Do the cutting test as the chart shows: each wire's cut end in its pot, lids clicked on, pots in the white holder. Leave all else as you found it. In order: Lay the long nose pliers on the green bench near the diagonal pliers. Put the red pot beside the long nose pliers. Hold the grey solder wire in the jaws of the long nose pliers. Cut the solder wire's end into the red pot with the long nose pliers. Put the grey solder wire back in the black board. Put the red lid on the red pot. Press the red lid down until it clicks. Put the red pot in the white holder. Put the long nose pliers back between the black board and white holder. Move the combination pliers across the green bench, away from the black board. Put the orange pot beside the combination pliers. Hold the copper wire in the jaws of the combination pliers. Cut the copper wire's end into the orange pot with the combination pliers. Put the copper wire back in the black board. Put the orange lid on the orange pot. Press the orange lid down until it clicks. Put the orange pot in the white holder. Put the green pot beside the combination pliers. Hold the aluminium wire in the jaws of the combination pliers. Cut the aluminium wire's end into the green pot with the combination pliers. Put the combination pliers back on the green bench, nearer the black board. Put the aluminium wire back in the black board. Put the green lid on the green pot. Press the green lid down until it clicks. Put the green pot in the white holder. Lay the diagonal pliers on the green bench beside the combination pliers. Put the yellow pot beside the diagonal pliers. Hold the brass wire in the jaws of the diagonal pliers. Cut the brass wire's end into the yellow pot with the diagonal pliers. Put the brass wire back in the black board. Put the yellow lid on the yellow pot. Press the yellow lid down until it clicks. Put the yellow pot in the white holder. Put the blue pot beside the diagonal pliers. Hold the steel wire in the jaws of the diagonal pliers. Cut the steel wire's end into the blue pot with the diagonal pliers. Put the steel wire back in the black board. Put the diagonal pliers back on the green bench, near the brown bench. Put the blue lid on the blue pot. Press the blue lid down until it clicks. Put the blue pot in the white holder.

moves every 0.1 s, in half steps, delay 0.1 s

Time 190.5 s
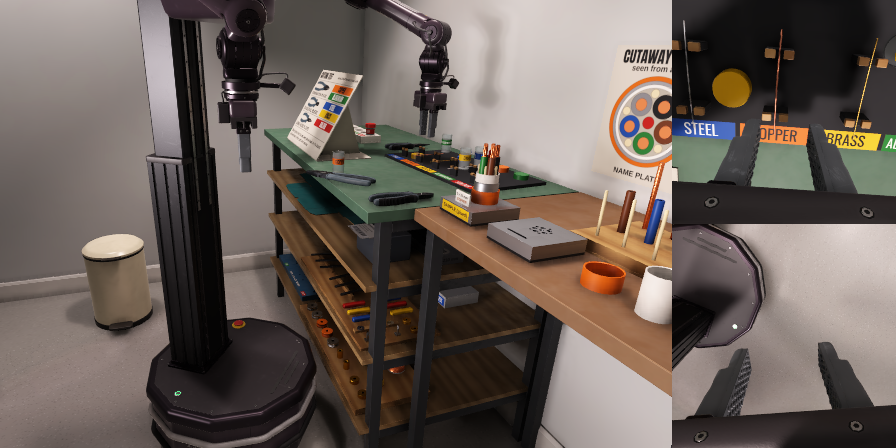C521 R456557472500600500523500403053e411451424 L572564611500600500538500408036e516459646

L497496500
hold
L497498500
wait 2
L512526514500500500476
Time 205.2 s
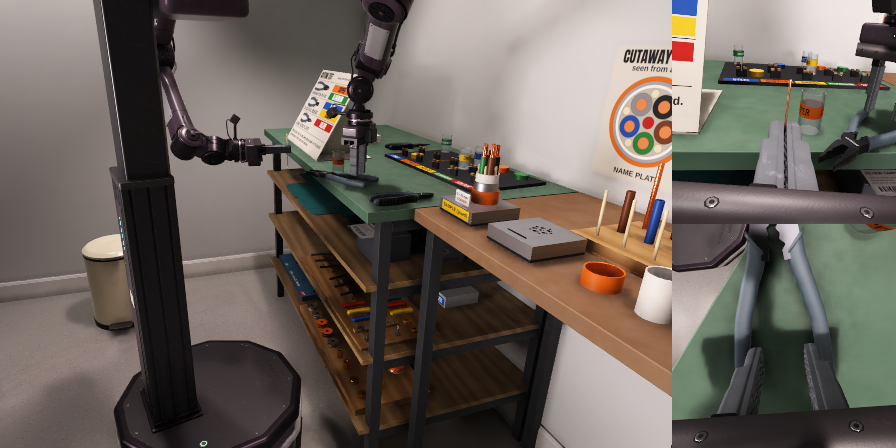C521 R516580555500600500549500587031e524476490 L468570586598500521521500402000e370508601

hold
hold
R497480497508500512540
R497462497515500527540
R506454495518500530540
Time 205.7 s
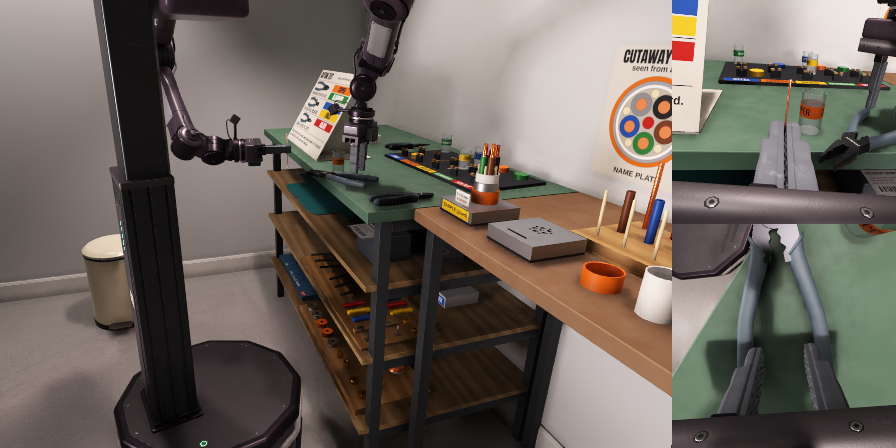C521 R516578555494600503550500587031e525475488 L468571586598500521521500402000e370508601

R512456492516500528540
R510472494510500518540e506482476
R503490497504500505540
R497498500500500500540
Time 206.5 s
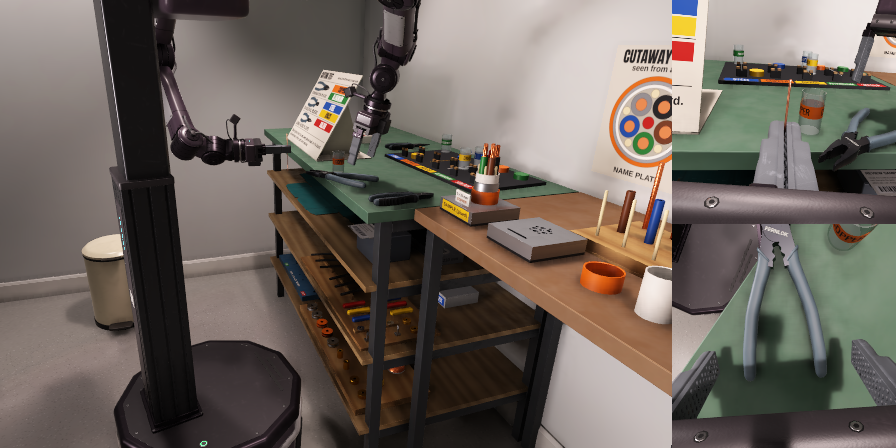C521 R518571554478597513550500587109e527471479 L468570586598500521521500402000e370508600

hold
hold
hold
R512512490505502509500 L512510490500502500500
R526528481509504516500 L529522478
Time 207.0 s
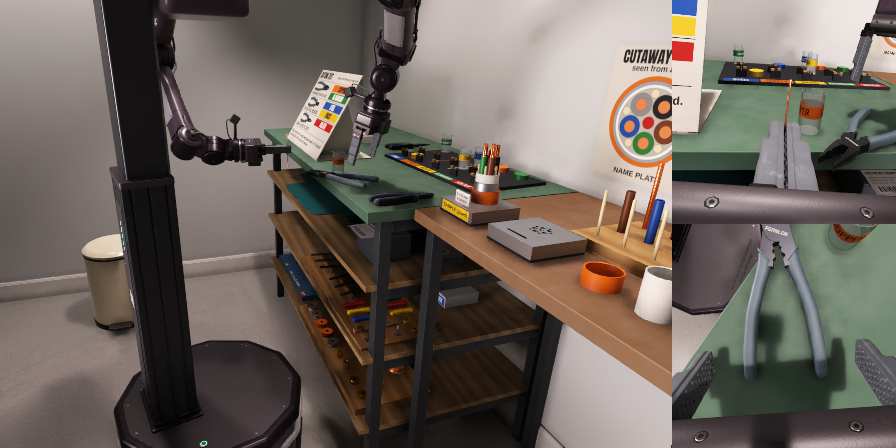C521 R518571554477596514549500587110e527471479 L468571586598500521521500402000e370508600

R529538478511504519500 L539528469502502499500
R526538481513502518500 L542530466500504500500
R517536486 L537522473
R508532493503500503500 L528512481
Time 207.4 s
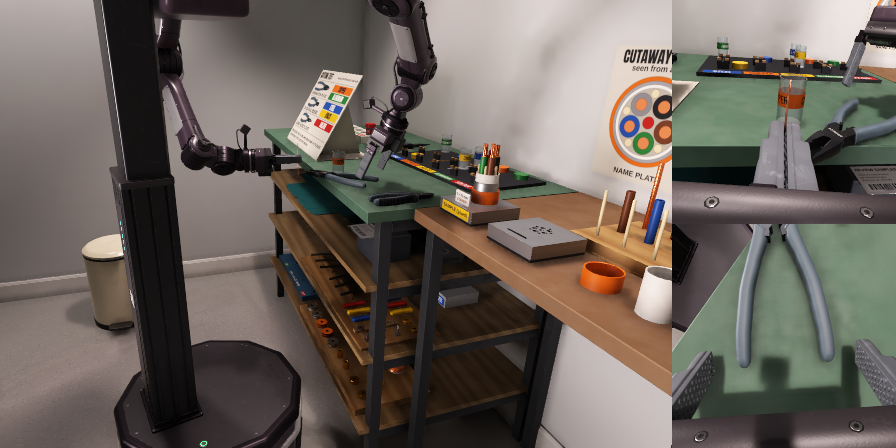C521 R524579550464591522552500586110e525474477 L477577580598500518518500402000e378513593

R499530498 L512504490
R499526498
R498514501
R497504500 L497500500
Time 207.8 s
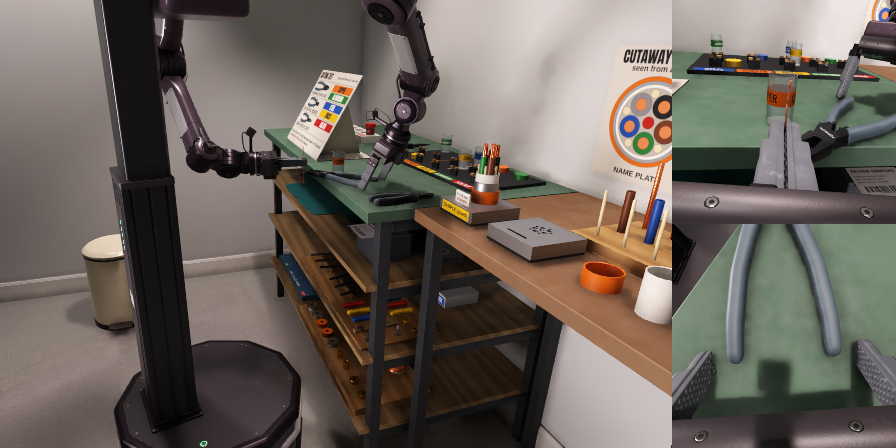C521 R525586549464590522551500586110e524478480 L480578578598500518518500402000e381514590

hold
hold
L516498491
L531498484
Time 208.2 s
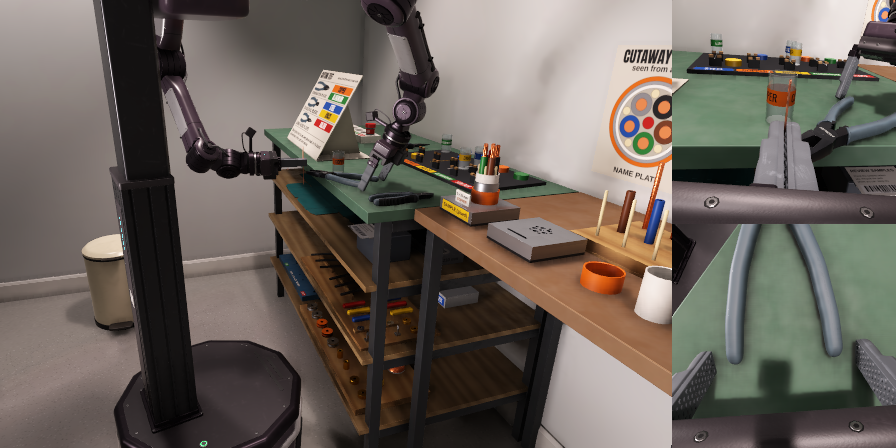C521 R525586549464591522551500586110e524478480 L480578577598500518518500402000e381514590

L536496480
L534496478
L533498480500498500500
L529498485
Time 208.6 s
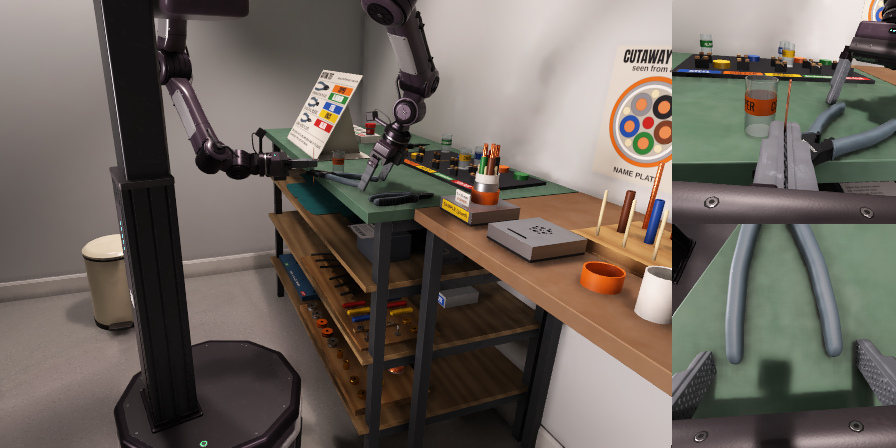C521 R525586549463590522551500586110e524478480 L489578573598500519519500402000e385516587

L516498491
L503498497
hold
hold
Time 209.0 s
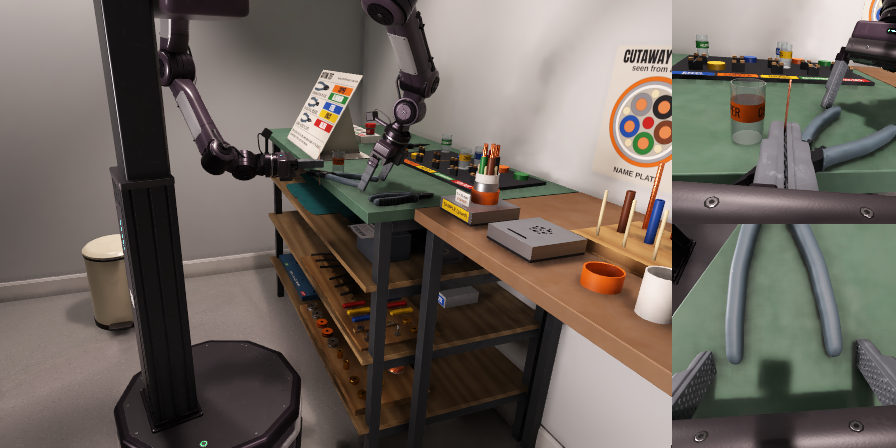C521 R525586549463590522551500586110e524478480 L492577571598500519519500402000e388516584

hold
hold
L497500500
L496500501
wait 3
R497502500500500500493
hold
hold
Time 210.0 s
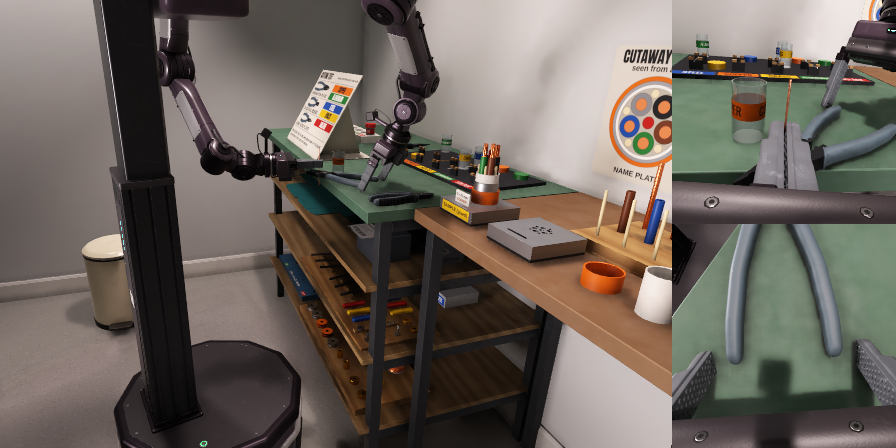C521 R525586549463590522551500586110e524478481 L492577571598500519519500402000e388516585

hold
R497502500499502498493
hold
R496502498500500500493
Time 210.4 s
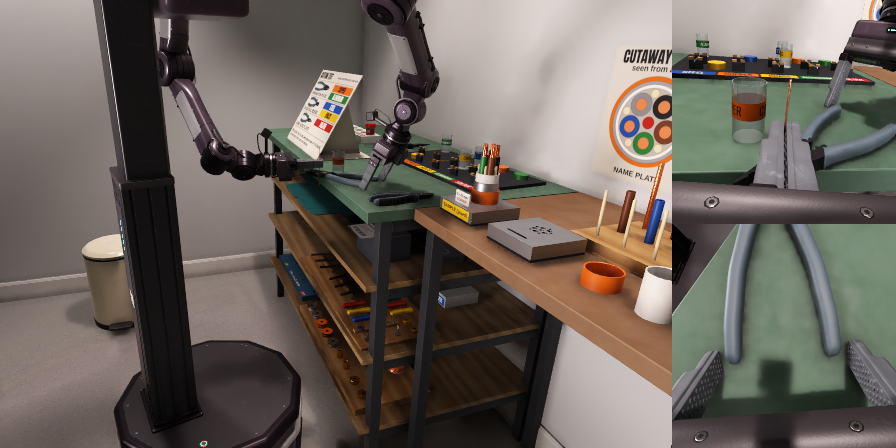C521 R525586549464591522552500586098e524478481 L492578571598500519519500402000e388516585

hold
R496502498500500500493
hold
R497502500499500498493
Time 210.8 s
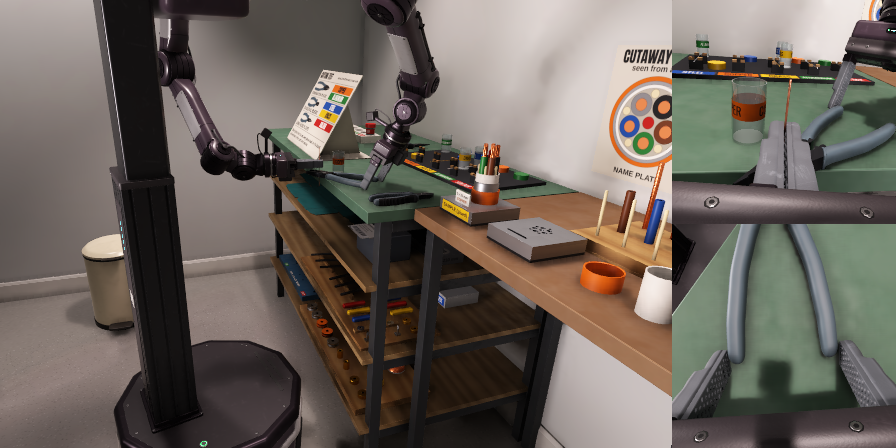C521 R525586549463590522552500586085e524478481 L492578571598500519519500402000e388516585

hold
R496502498500500500493
hold
R497502500500500500493
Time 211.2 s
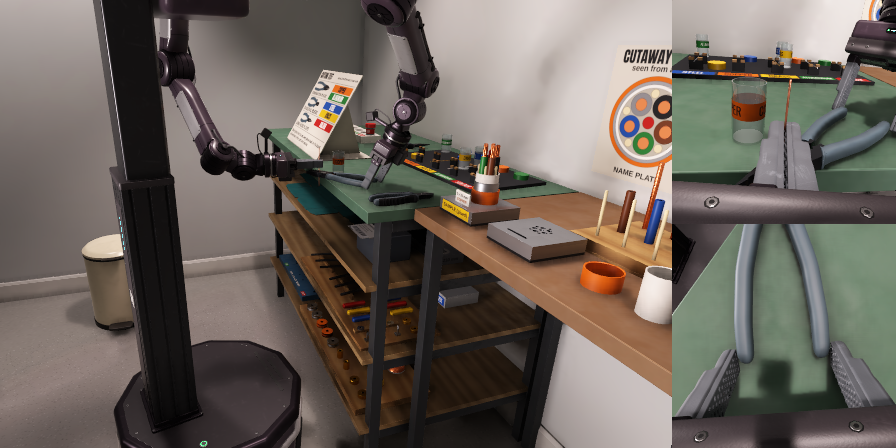C521 R525586549464591522552500586071e524478481 L492578571598500519519500402000e388516585

hold
R496502498500500500493
hold
R496502498499500498493
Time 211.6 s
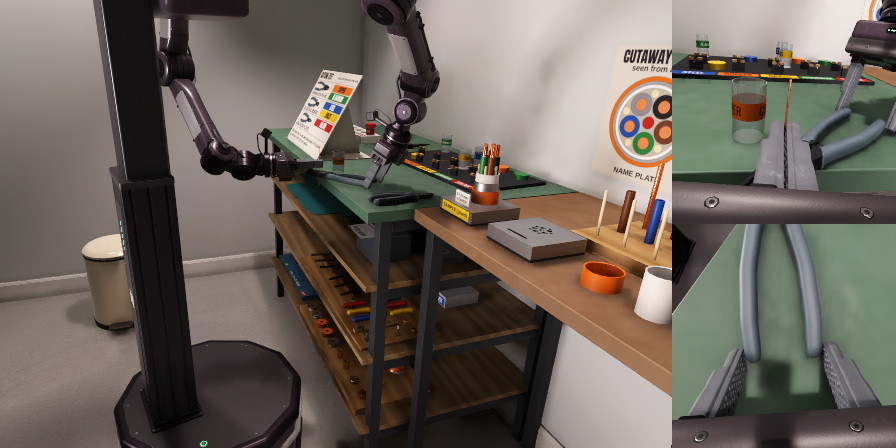C521 R525586549463590522552500586059e524478481 L492578571598500519519500402000e388516585

hold
R496502498500500500500
hold
hold
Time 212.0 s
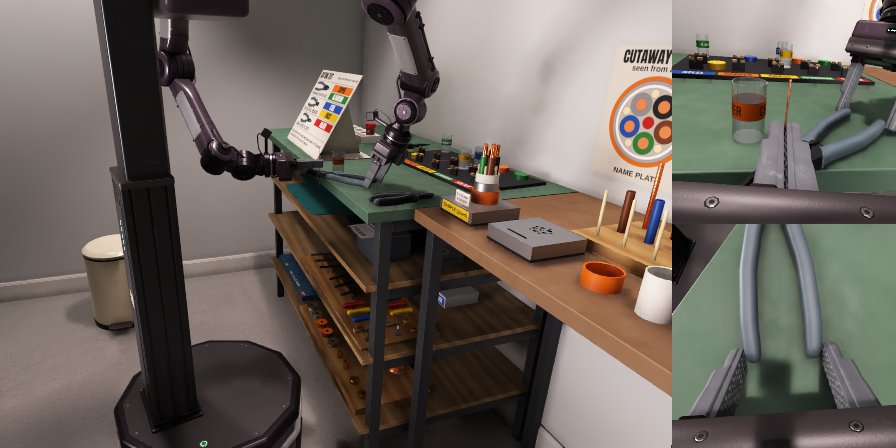C521 R525586549463590522552500586059e524478480 L492578571598500519519500402000e388516585

hold
L498500501502500499540
L498500501502500499540
L498500501500500500540
L498500501500500500540
L500498500500500500540
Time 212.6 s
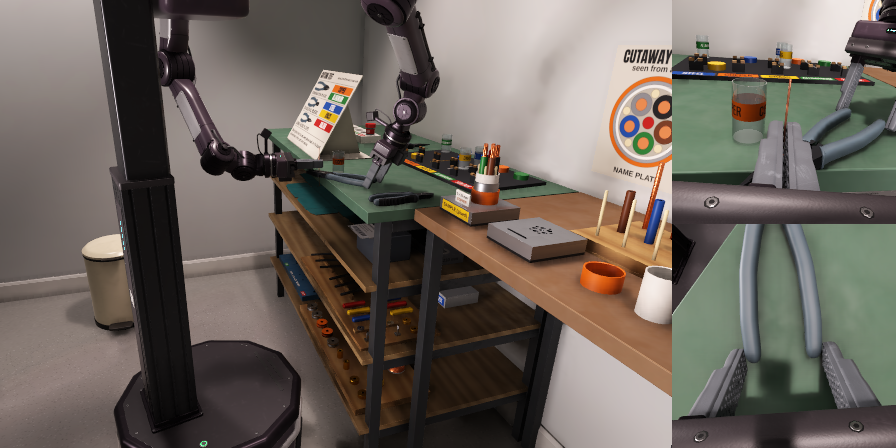C521 R525586549463590522552500586059e524478481 L492578572598500519519500402008e388516584

L499498498500500500540
L497498500500500500540
hold
hold
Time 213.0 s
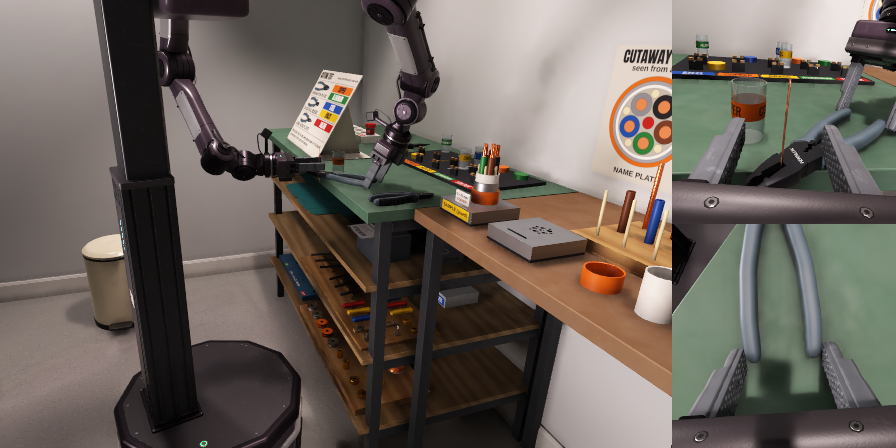C521 R525586549464590522552500586059e524478480 L492577571598500519519500402066e388516585

hold
hold
hold
L500498500498506504500
L500496497498518513500e489488576
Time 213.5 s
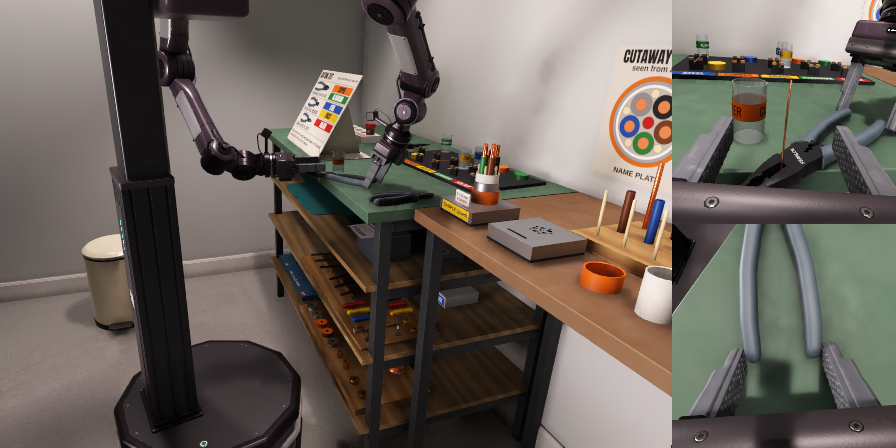C521 R525586549463590522552500586059e524478480 L492577571598501519519500402077e388516585

L500492497499528520500
L497490497500530521500
L496488495500530521500
L496486495501530523500
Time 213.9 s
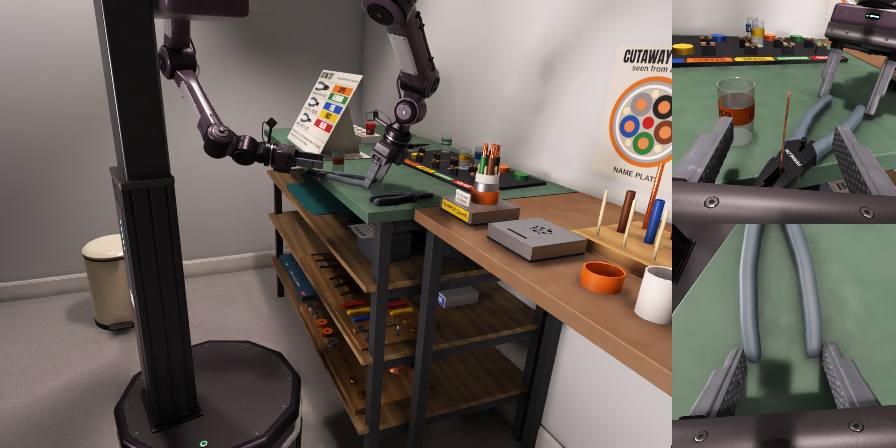C521 R525586549464590522552500586059e524478480 L492576571599515499499500400077e385512603

L497484497503530521500
L497484497504530520500
L497482497505530522500
L496480498505528522500
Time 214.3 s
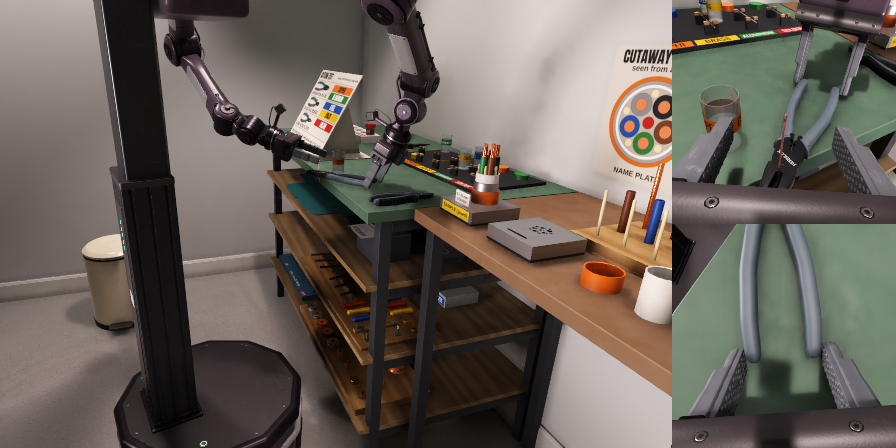C521 R525586549464590522552500586059e524478480 L492573570592532478477501403077e384503621

L496480498507528520500
L497480497509530519500
L500480497510528521500
L506480495511522522500
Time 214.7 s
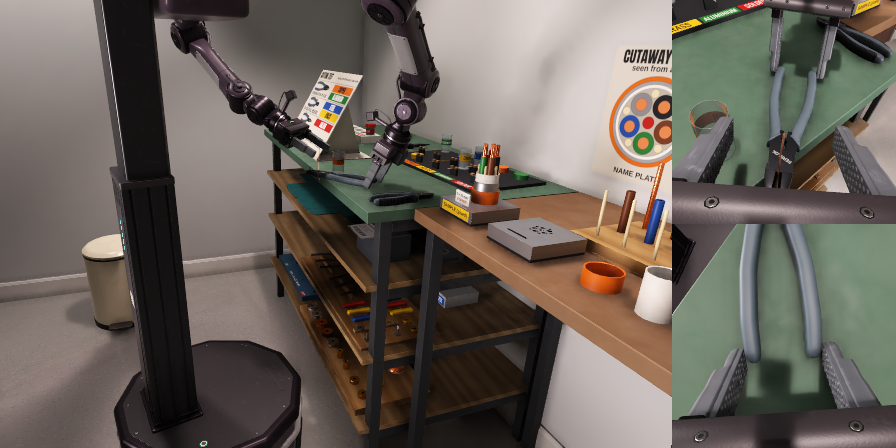C521 R525586549464590522552500586059e524478480 L491568570579547462456501410077e386493633

L513484491514514525500
L519490486515508529500
L523494483516502531500
L523498483519500531500e573508495
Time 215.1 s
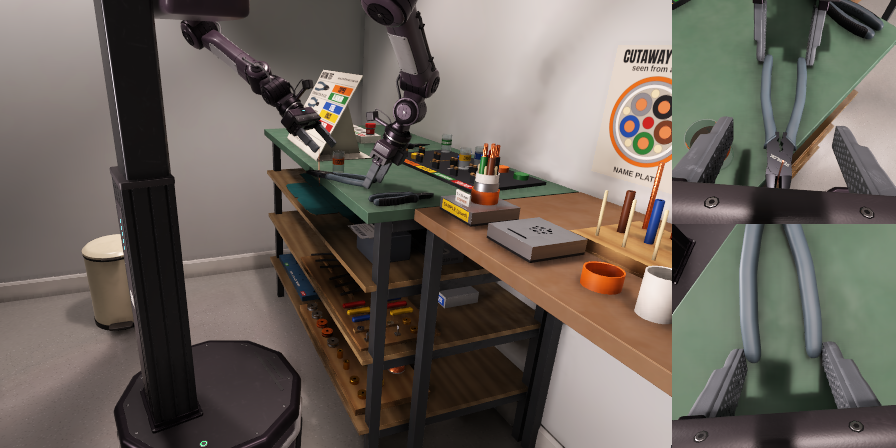C521 R525586549464590522552500586059e524478480 L495566568564566461448500415077e393489638

L523504483520500530500
L524514485520500530500
L522522486520500533500
L516528488520500533500
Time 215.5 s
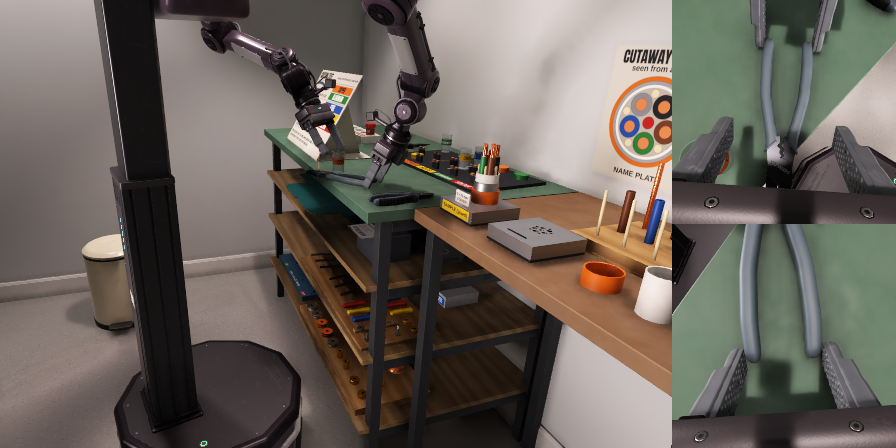C521 R525586549464591522552500586059e524478480 L501568564546584472448501414077e409492635

L511530491519500531500
L506530492519502531500
L503526495519502531500
L500524497518500530500
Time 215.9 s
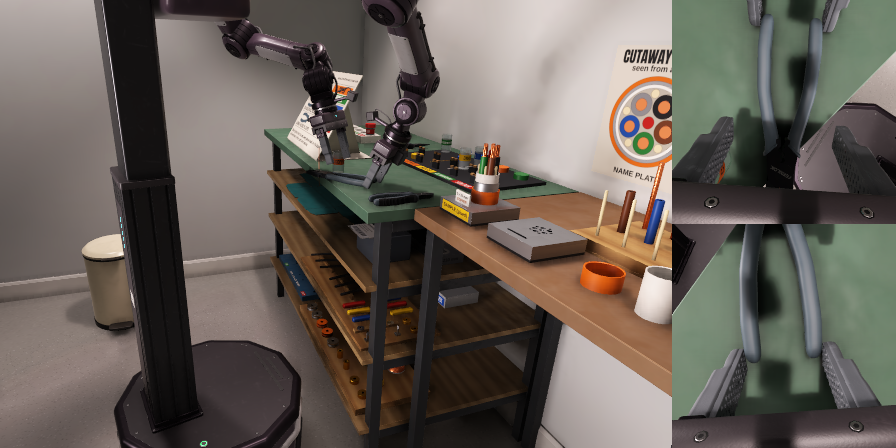C521 R525586549464591522552500586059e524478480 L504574563525596485448500415077e428496625

L500526497513500521500
L503532495
L505538496501500502500
L505538496
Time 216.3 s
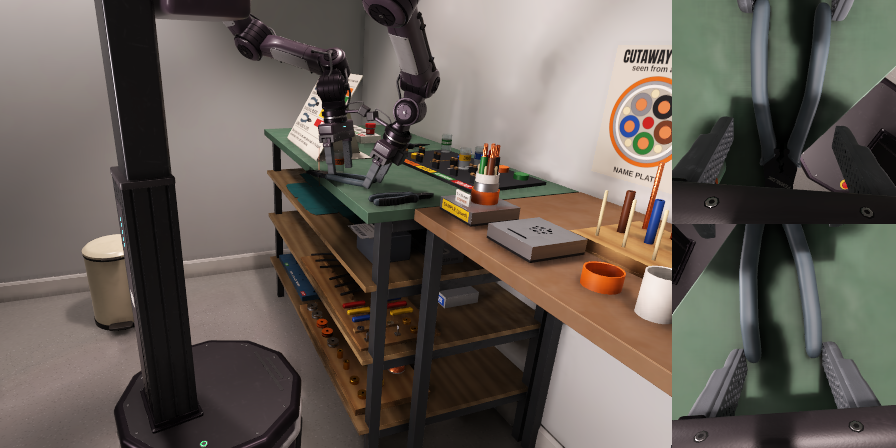C521 R525586549463590522552500586059e524478480 L505581562512599493448500415077e439496614

L503528497
L500514500
hold
L497498500500500500500
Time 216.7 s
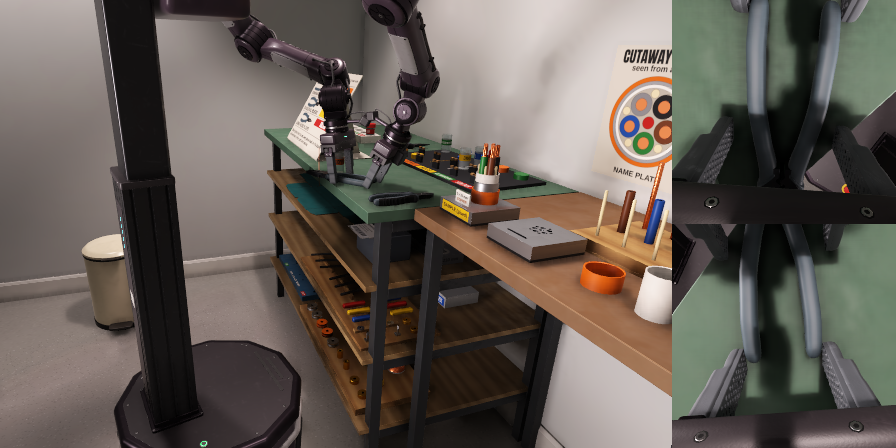C521 R525586549464590522552500586059e524478480 L506586561512599493448500415077e439497612

hold
hold
hold
R496502501500500500506 L497498500500500500496
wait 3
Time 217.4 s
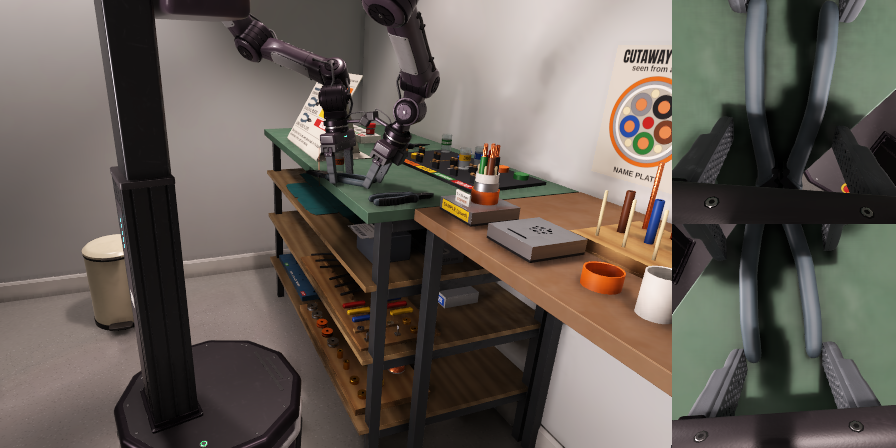C521 R525586549464590522552500586059e524478480 L506586561512599493448500415077e439497612

hold
L497500503500500500496
hold
L498498501500500500496
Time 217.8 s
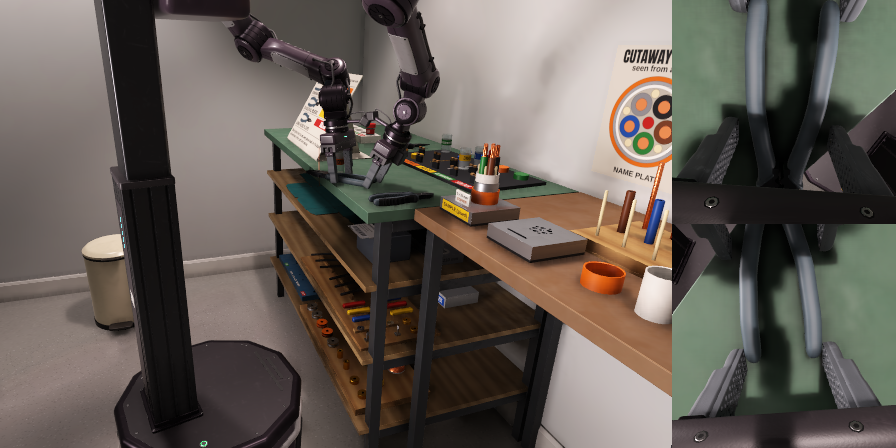C521 R525586549464590522552500586059e524478480 L506586561512599493448500415069e439497612

hold
L497498500500500500496
hold
L497498500499500498496
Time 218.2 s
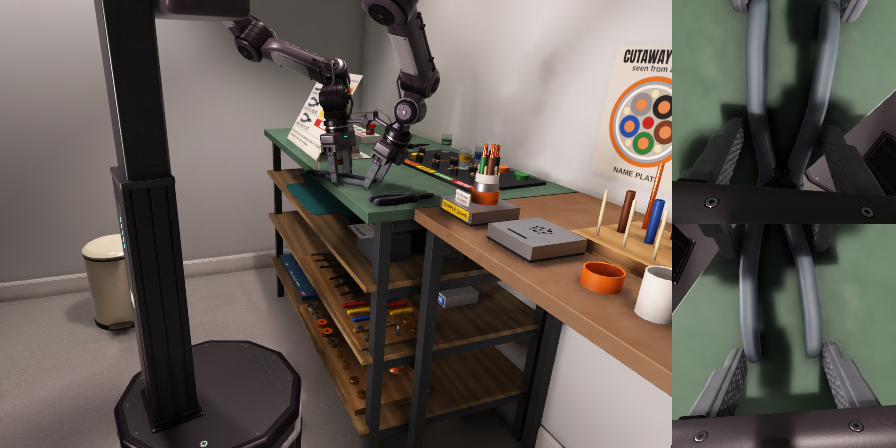C521 R525586549464590522552500586059e524478480 L506586561512599493448500415061e440497612

hold
L497500503500500500496
hold
L498498501500500500496
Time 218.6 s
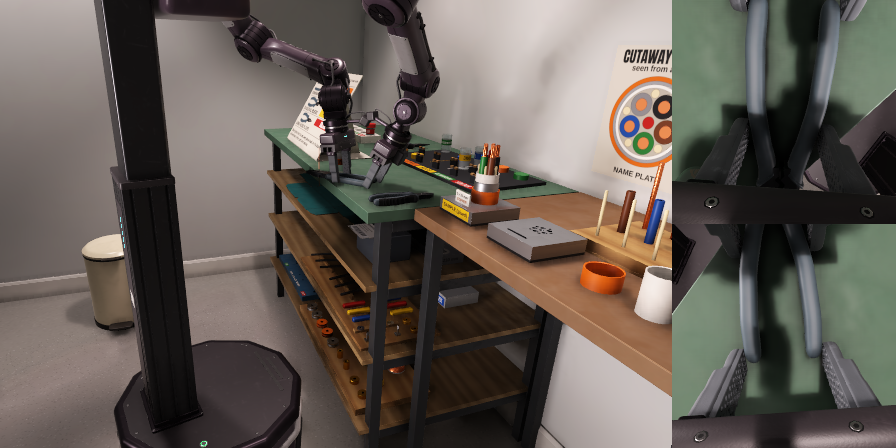C521 R525586549464590522552500586059e524478480 L506586561512599493448500415053e439498612

hold
L497498500500500500496
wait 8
L497498500500500500492
hold
hold
hold
hold
hold
R494478500 L497474500e507490508
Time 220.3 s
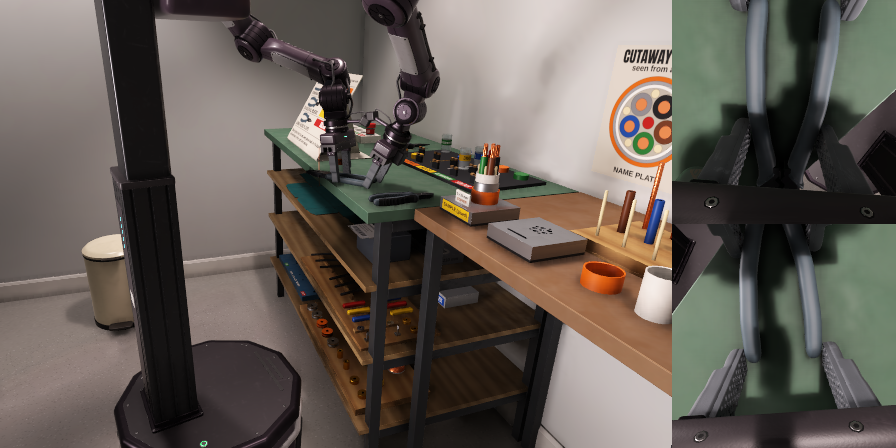C521 R525586549463590522552500586059e524478480 L506586561512599493448500415051e440498612

R494456500 L497452500e506486513
R498440501 L500436500500500497500e506484513
R497434500 L499428498
R497432503 L498426501
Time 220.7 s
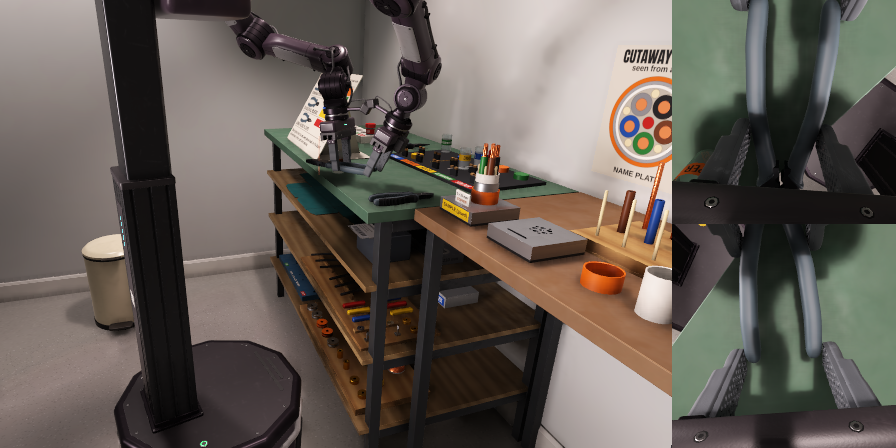C521 R525576549464591522551500586059e525474476 L505577561512599493448500414051e440496614

R500432506 L501428504e520474514
R509438513 L512434514e532456522
R520446523 L522444523e536444527
R530464538 L531462536e533442527
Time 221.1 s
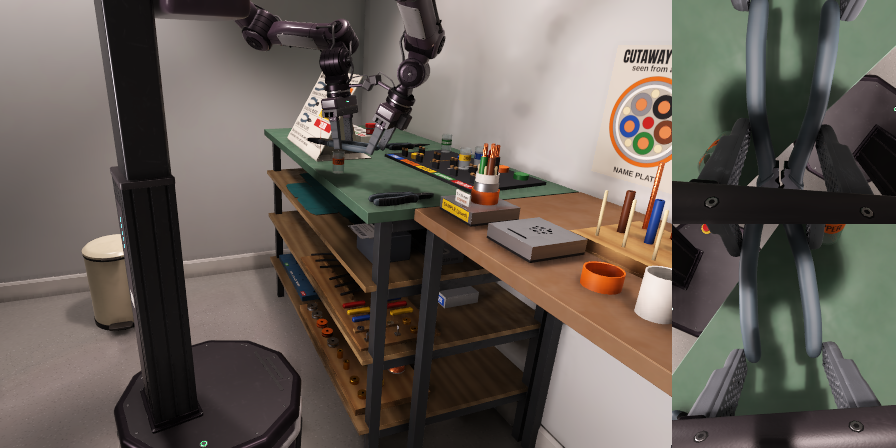C521 R527562551464591522552500586059e527468472 L507563563512599493448501414051e444490617

R536480545 L538478544e530444522
R538492547 L539488545e525452513
R534496542 L535492541e518468506
R518498524 L520494523
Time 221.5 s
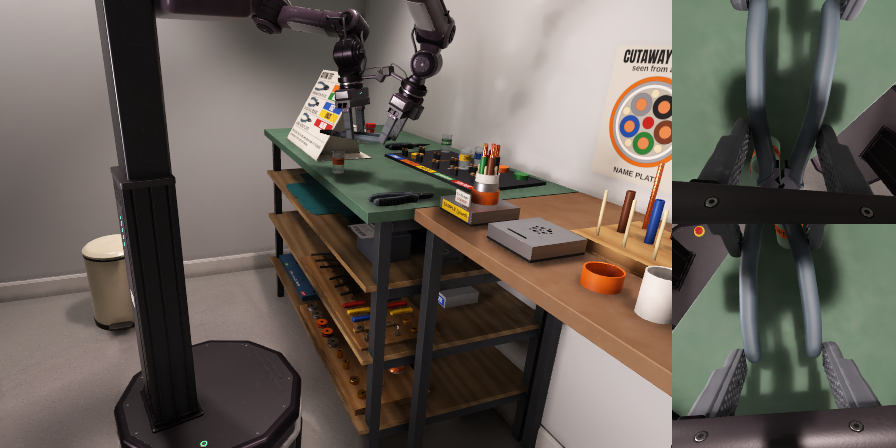C521 R536559560463590522552500586059e529466483 L516559572512599493448500415051e450478622

L505494506
hold
hold
hold
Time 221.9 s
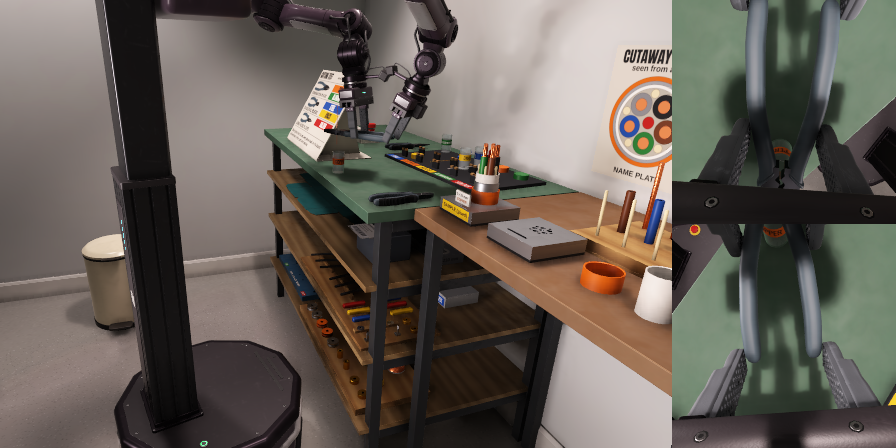C521 R537558562464590522552500586059e529466487 L518559574512599493448500415051e451477622

hold
R500526497 L503522497
R503550495 L506544492
R500554494 L503550495
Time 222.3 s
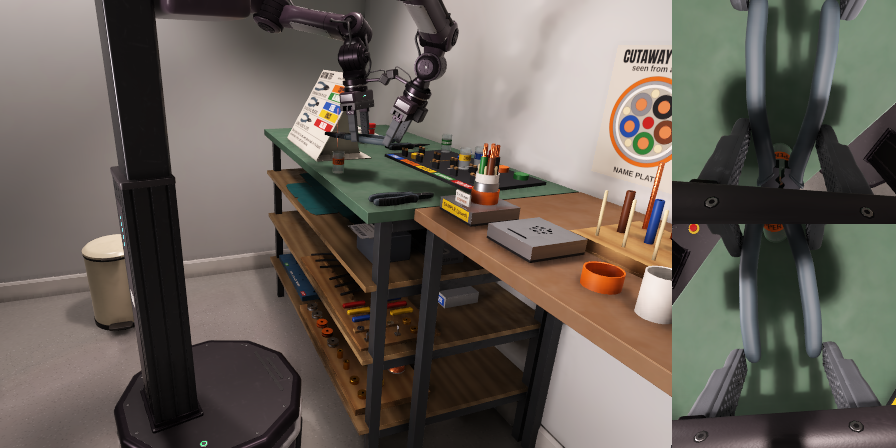C521 R538562562463590522552500586059e529466488 L518563574512599493448500415051e451477621

R497546497 L500540497
R494526500 L497522500
hold
hold
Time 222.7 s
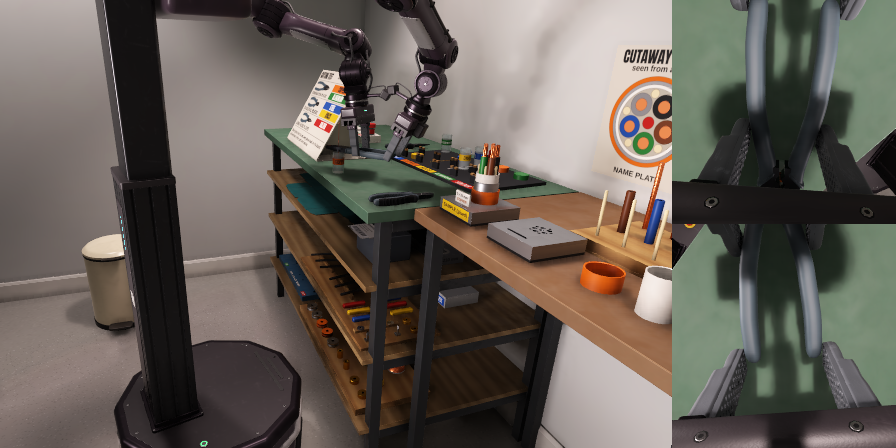C521 R539570561463590522552500586059e527471491 L519571573512599493448500415051e451481618

hold
hold
R494500500500500500490 L499496498500500500490
hold
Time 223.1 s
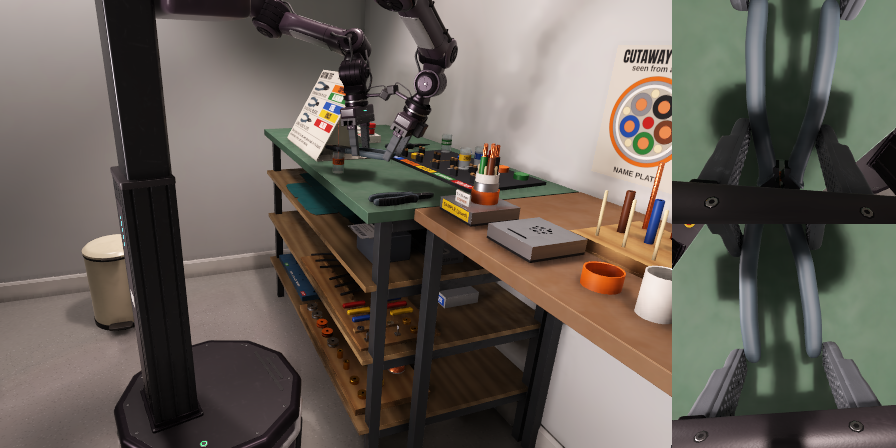C521 R539570561464590522552500586059e527471491 L519571573512599493448500415051e451481618

R494498500
L497494500
hold
R496498501500500500460 L496496501499500498490
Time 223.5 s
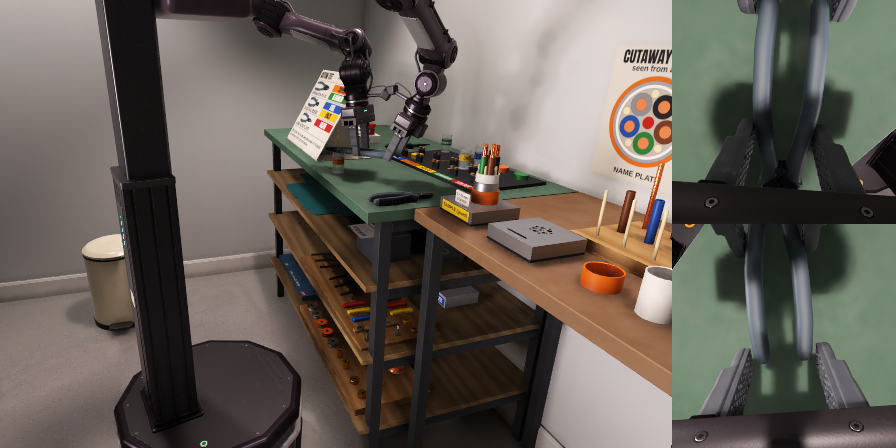C521 R538571561463590522551500586049e527471491 L519571573512599493448500415044e451481618

R497498500499500498460 L496496501499500498490
R499498498499500498490 L496496501500500500490
R499498498500500500490
R499498498500502500490
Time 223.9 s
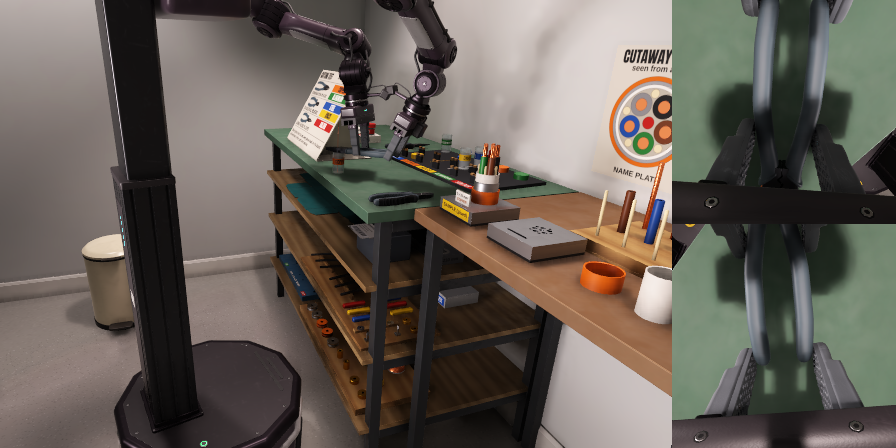C521 R538571561464591522551500586044e527471492 L519570573512599493448500415044e451481618

hold
hold
R497500500500500500507 L496498501500500500507
R497502500 L496500501
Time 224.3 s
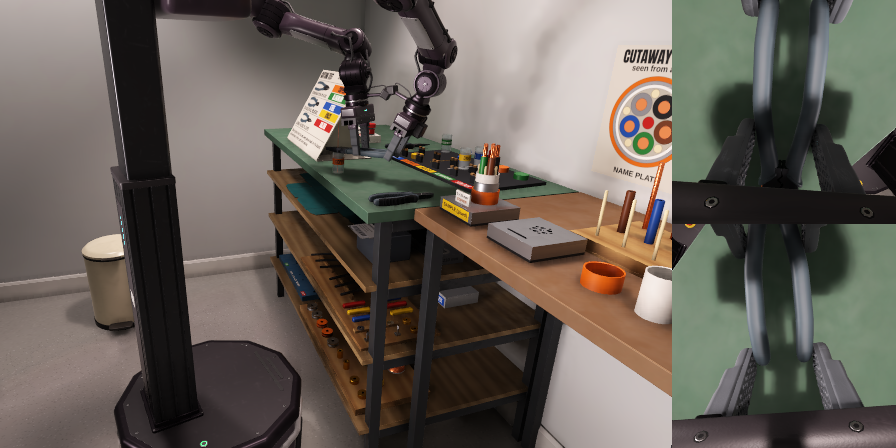C521 R538571561463590522552500586044e527471492 L519570573512599493448500415044e451481618

R496502498
L497500500
L497498500
hold
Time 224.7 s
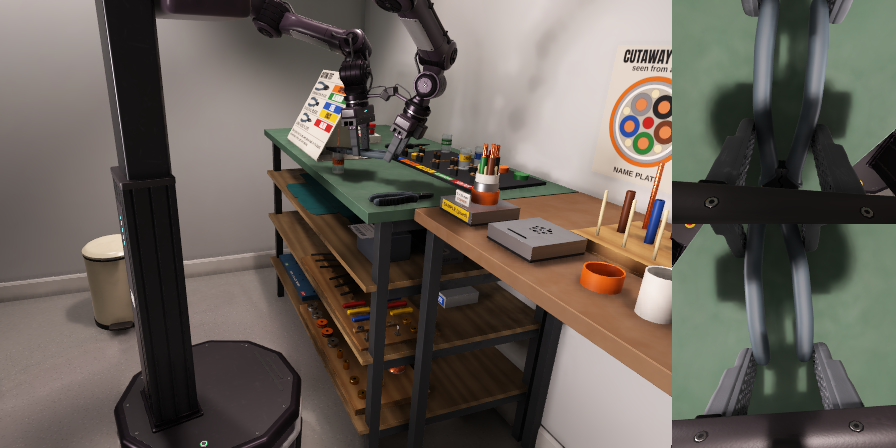C521 R538571561463590522552500586044e526471492 L519571573512599493448500415044e451481618

R496496501500500500507
hold
hold
L497500500500500500526
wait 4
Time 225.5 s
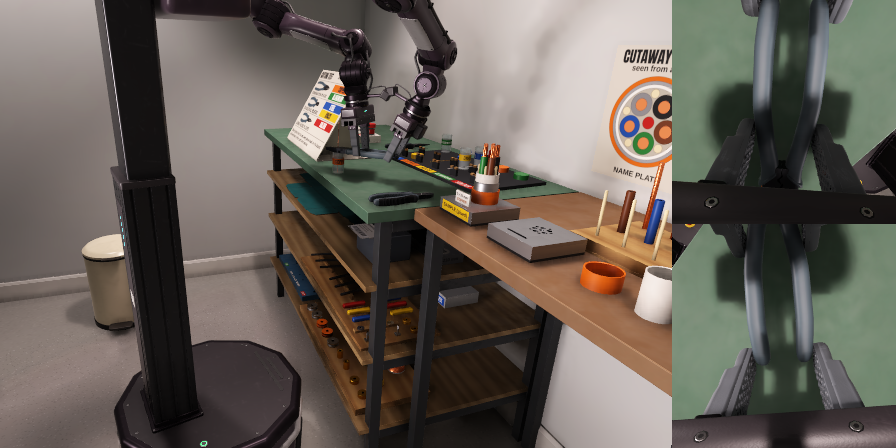C521 R538571561463590522552500586044e526471492 L519571573512599493448500415046e451481618

hold
hold
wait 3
L493482504
L485450507
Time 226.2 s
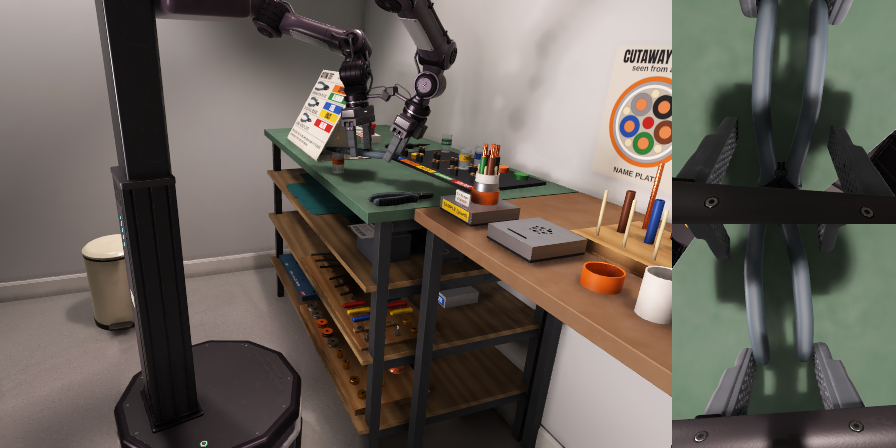C521 R538571561463590522551500586044e526471492 L519571573512599493448500415070e451481618

L484438509496500493500
L485448507489500481500
L487462506483500475500
L487468506481500472500
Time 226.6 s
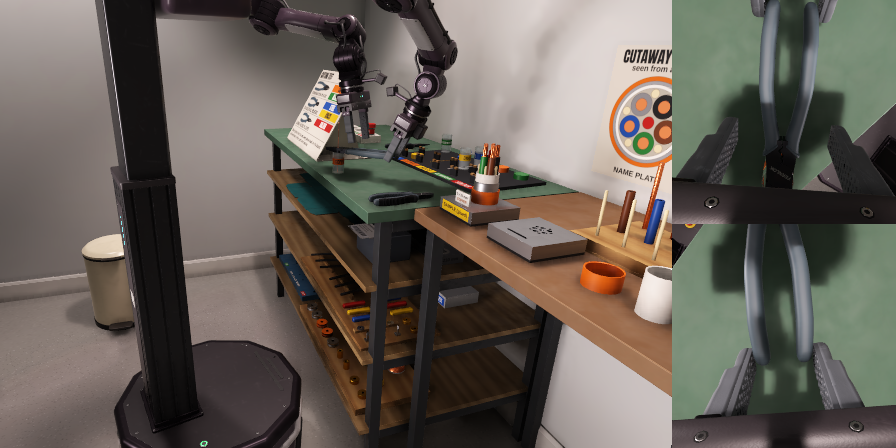C521 R538571561463590522552500586044e526471492 L517560574519598489448501415070e445479626

L487468506480500470500
L485470507481500469500
L484474509481500469500
L478480511481500469500
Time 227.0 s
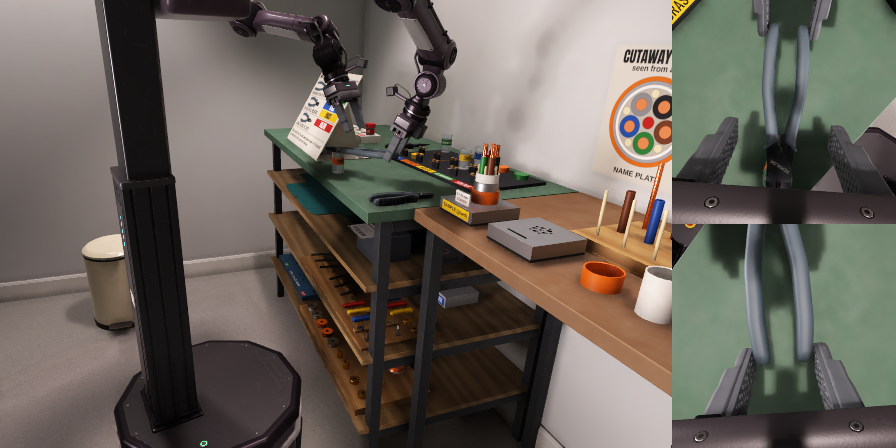C521 R538571561463590522551500586044e526471492 L514554576540589476448500415070e427480638

L472486514480500467500
L469494516480500467500
L471500515481500469500
L475502511481500469500e439496505
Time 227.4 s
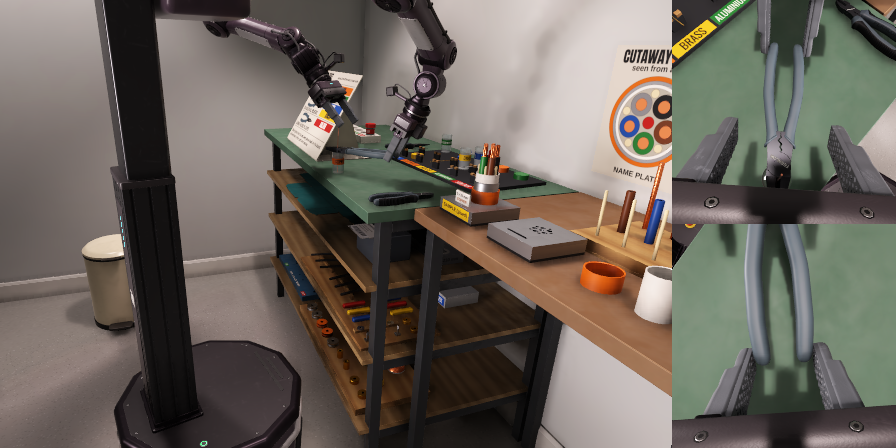C521 R538571561463590522552500586044e526471492 L509551579559572464448500415070e406480644

L482504510481496469500
L488508508484488472500
L493512504488480476500
R497498497 L496514501489474478500
